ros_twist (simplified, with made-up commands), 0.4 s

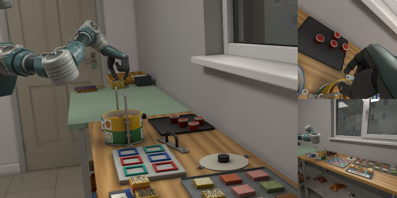R 369 -426 1080, 2 -5 -100, 70 -71 5, 9, tips 16 30 124, 15 63 125, 6 43 72, -10 40 65, -21 39 59. Base. Camera -713 -1540 1272, 73 66 -18, 66 -75 -7

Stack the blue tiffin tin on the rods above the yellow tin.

twist: {linear: {x: 0.042, y: 0.073, z: -0.048}, angular: {x: -0.11, y: 0.07, z: 0.68}}
gripper: {position: 0.011}
thumb: {thumb_x: 0.000, thumb_y: 0.000, thumb_z: 0.000}
index: {index_x: 0.000, index_y: 0.000, index_z: 0.000}
middle: {middle_x: -0.001, middle_y: -0.002, middle_z: 0.001}
ring: {ring_x: 0.000, ring_y: 0.000, ring_z: -0.003}
little: {little_x: 0.000, little_y: 0.000, little_z: 0.000}
cmd_vel: {linear: {x: 0.000, y: 0.000}, angular: {z: 0.000}}
